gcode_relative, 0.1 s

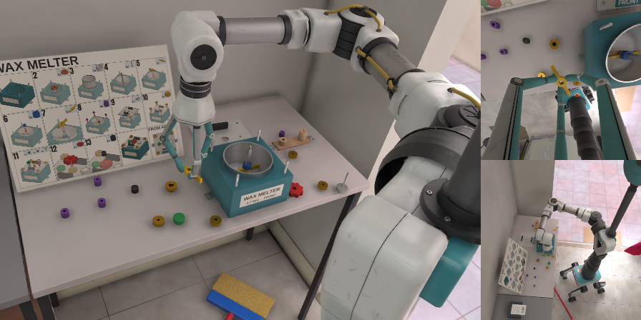R 492 -105 132, 0 1 -100, -87 -50 -1, 17, tips 0 -14 199, 13 8 200, -13 7 199. Base. Camera 0 390 753, 45 -63 -64, -74 -66 13

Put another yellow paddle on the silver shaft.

G91 G1 X-4.4 Y-22.1 Z6.4 A0.1 B-0.2 C-2.6 S1.9
